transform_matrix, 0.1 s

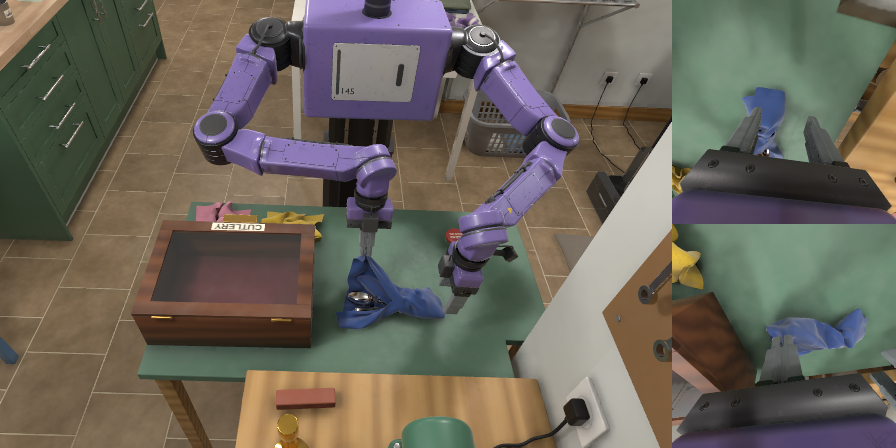R 470 -15 116, 21 0 -98, 1 100 0, 3. L 579 160 97, 0 -8 -100, 100 -1 0, 60. Base. Camera 1150 -117 931, -68 3 -73, 0 100 4
right matrix: -0.979 0.008 0.206 0.470 0.008 1.000 -0.001 -0.015 -0.206 0.001 -0.979 0.116; gripper: 0.003
left matrix: 0.009 1.000 0.002 0.579 0.997 -0.008 -0.083 0.160 -0.083 0.003 -0.997 0.097; gripper: 0.060
base: 0.000 0.000 0.000

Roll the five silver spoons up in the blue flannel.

right matrix: -0.979 0.008 0.205 0.463 0.008 1.000 -0.001 -0.014 -0.205 0.000 -0.979 0.115; gripper: 0.004
base: 0.000 0.000 0.001
